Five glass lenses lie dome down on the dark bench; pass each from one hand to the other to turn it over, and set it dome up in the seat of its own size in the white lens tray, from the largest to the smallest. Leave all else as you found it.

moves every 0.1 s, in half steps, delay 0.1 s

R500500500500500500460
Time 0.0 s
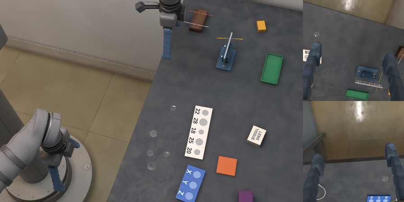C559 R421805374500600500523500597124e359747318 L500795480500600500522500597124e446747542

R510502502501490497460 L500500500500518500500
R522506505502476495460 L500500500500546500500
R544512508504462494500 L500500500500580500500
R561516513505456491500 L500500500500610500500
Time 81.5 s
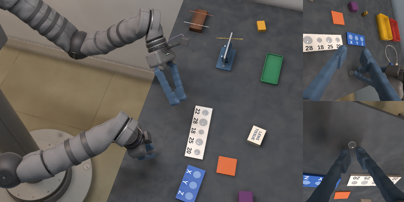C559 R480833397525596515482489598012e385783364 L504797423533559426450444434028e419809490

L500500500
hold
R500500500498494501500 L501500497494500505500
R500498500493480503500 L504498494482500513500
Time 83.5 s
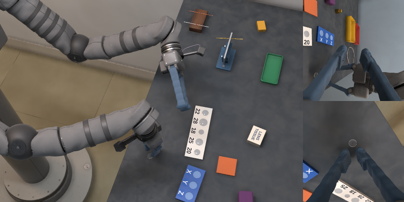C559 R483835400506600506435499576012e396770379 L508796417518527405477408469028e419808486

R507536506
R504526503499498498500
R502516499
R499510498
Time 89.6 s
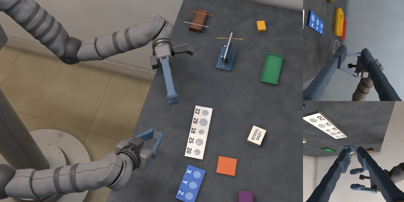C559 R487809402542557571411509545015e379788358 L500795423516510402491401488028e411814489

R531446523546510480500 L495500480488500508500
R533448527545510479500 L500498480489500510500
R534452530545510479500 L499498485489500510500
R535460532545512479500 L500498487488500508500
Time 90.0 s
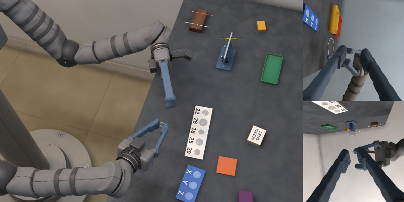C559 R492800406551532580415506552015e377793363 L499795420515505401496400495028e408815487

R529472528546512480500 L500498491492500506500
R522484523542510482500 L502500495493500503500
R510494513532508487500
R505498506 L499500498498500501500
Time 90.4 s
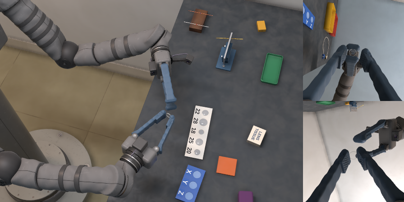C559 R497795411558505581419501558015e377798372 L499795419515500401500400500028e408815485

L500500500
hold
hold
L500500500
L500498487498500501500
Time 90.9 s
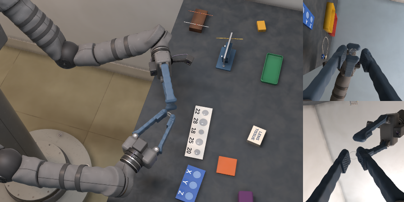C559 R497795411559500581419500559015e377799375 L499795419515500401500400500028e408815485

L505498464495502504500e503490470
L507498450494502505500
L508498452
L505498469
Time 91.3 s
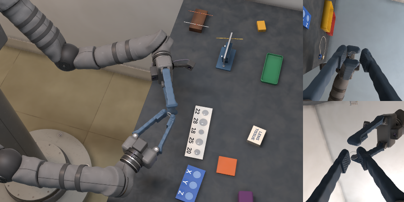C559 R497795411559500581419500559015e377799375 L499795413514498401502400503028e408814482

L503498483
L501500493
hold
hold
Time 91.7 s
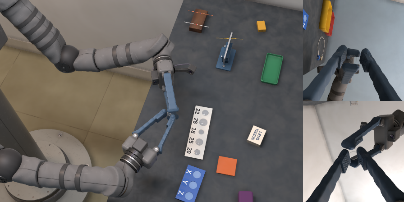C559 R497795411559500581419500559015e377799375 L500794410514497401502400503028e409813479

L500500500500500500486
hold
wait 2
L500500500
hold
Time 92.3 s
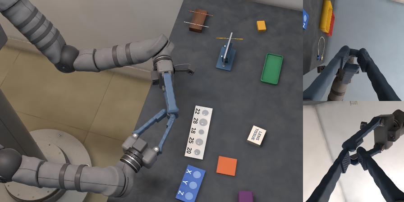C559 R497795411559500581419500559015e377799375 L500794410514497401502400503017e409813479

hold
hold
R500500500500500500510
hold
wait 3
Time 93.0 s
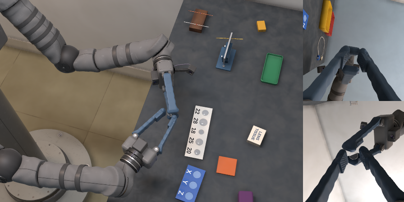C559 R497795411559500581419500559025e377799375 L500794410514497401502400503017e409813479

hold
L502502504
R499500498 L507504510
R498500496 L511510519507500497500
R495500494 L513520527521498488500
R493500490 L513528532532498478500
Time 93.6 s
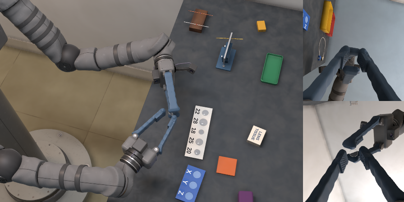C559 R497795411559500581419500559025e377799375 L501795412514499401501400501017e409813480

R490500487 L512534530538498473500
R487500482 L511536528542498471500
R483500479 L510540526543498473500e507500519
R482500475 L508540527543498473500
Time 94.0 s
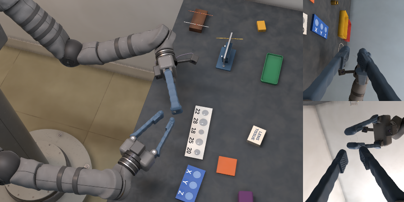C559 R495795409559500580420500559025e375800373 L503801417517518403486403480017e412813485

R481500474 L508542525543498473500
R479500470 L508542523543498473500
R477500466 L508542521542498471500
R477500465500500500540 L509542518542498471500e491506504
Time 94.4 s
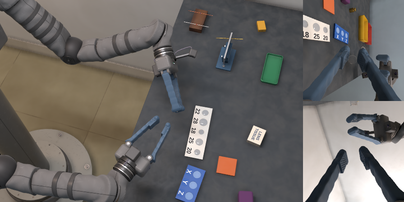C559 R492795404559500580420500559025e373802371 L504808421523538410472414457017e412813488

R476500467500500500540 L509544518542498471500e489508501
R476500467499500498540 L508544516543496473500e488508499
R477500469500500500540 L510546515543496473500e486510502
R477500471500498500540 L509544514543498473500e486510502
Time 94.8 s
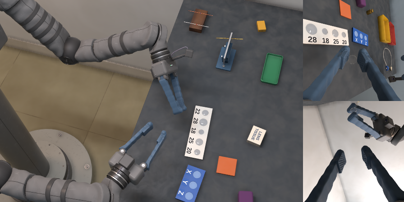C559 R488795398560500580420500560046e369804367 L506815424532554422460433438017e411814489

R480500472500498500540 L512546512540498472500e486510502
R482500475500498500540 L513544509540498472500e485510501
R485500478500500500540 L514546507542498471500
R488500484500500500521 L516546501543498473500
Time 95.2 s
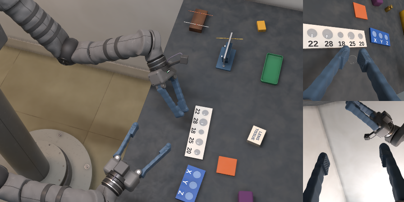C559 R484795394559500581419500559111e366805364 L508823426542565437451457424017e408816489

R490500487 L519544498542496471500
R493500490 L520536495542496471500e502502519
R494500492 L515526495542496471500e505500520
L511516495534498477500
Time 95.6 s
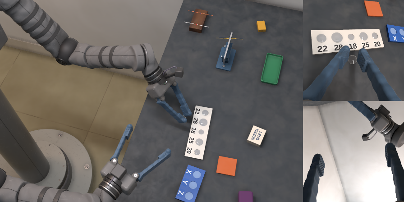C559 R483795391559500581419500559124e365805363 L511830426554570454448486416017e407817490

L505508496520500486500
hold
hold
hold
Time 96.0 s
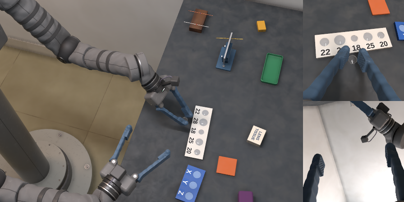C559 R482795391559500581419500559124e365805363 L512832425560571463448500415017e408817492

L514502491
L530506484
L557514466
L574520456
L567524459
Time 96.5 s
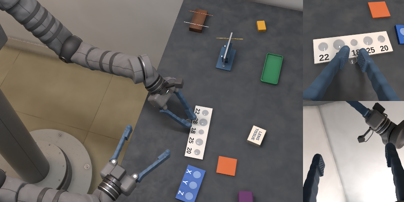C559 R482795391559500581419500559124e365805363 L516833423560571463448500415017e411814490

L548524471
R500500500 L522518485
L510512493
hold
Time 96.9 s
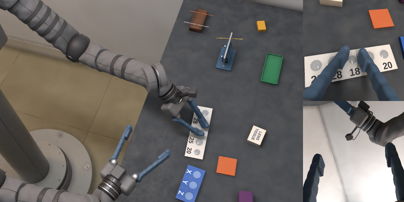C559 R482795391559500581419500559124e365805363 L525837417560571463448500415017e419808487

hold
hold
L498500501500500500510
L498500501500500500504
hold
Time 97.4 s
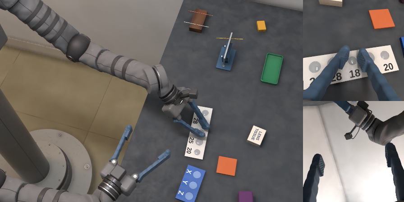C559 R482795391559500581419500559124e365805363 L526837417560571463448500415017e419808487

hold
hold
hold
hold
L501488502
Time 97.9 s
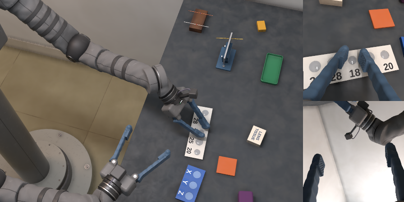C559 R482795391559500581419500559124e365805363 L526837417560571463448500415021e419808487

L496470506
L489438519
L476414533500500500540
L466402549500500500540
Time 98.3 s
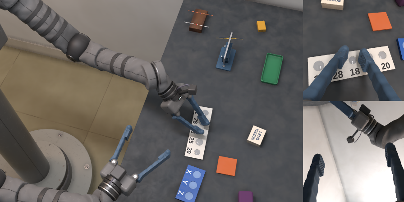C559 R482795391559500581419500559124e365805363 L525831418561570463448500415021e419808487

L459404559500500500540
L455410568501500502540e487514519
L454416571501500502540e487512515
L460434561501500502540
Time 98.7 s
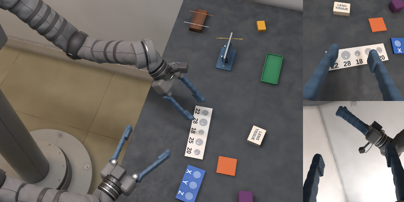C559 R482795391559500581419500559124e365805363 L518815428561570463448500415061e417810491

L470454545501500502540
L485476525501500502539
L494490510
hold
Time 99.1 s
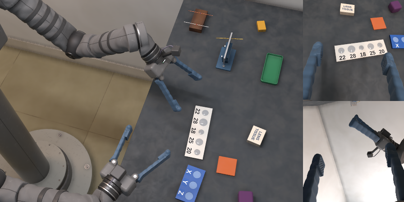C559 R482795391559500581419500559124e365805363 L513807435560570463448500415123e416812493

hold
hold
hold
hold
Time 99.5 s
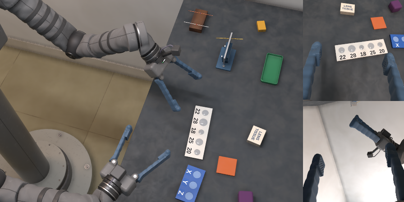C559 R482795391559500581419500559124e365805363 L513807436560571463448500415124e416811493

hold
hold
hold
hold
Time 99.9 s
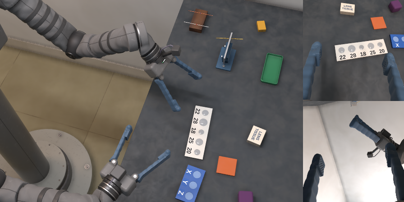C559 R482795391559500581419500559124e365805363 L513807436560571463448500415124e416811493

done
